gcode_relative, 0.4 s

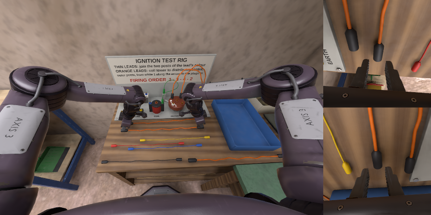R 505 -280 59, -1 -42 -91, 100 -2 0, 28. L 512 209 60, 0 42 -91, -100 2 0, 28. Base. Head -3 48. Camera 136 -5 646, 66 -4 -75, -6 -100 0

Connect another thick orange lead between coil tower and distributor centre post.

T1 G91 G1 X-0.3 Y0.1 Z-5.0 A0.0 B0.0 C0.2 S28.2
T2 G91 G1 X-0.7 Y1.2 Z-4.8
